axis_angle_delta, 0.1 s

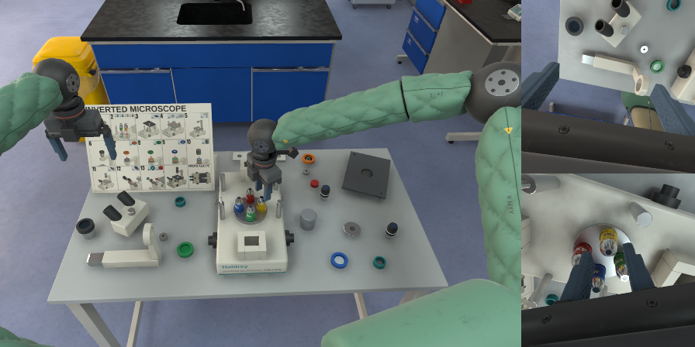R 691 146 158, 0 0 -100, -88 -48 0, 36. L 669 585 338, 0 0 -100, 0 -100 0, 110. Camera -24 206 950, 71 -5 -71, -6 -100 2

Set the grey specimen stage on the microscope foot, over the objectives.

right position: 1.8 -3.0 3.0; rotation: -0.03 0.01 1.00 2.5
left position: 0.0 0.0 0.0; rotation: 0.78 -0.61 0.15 0.1
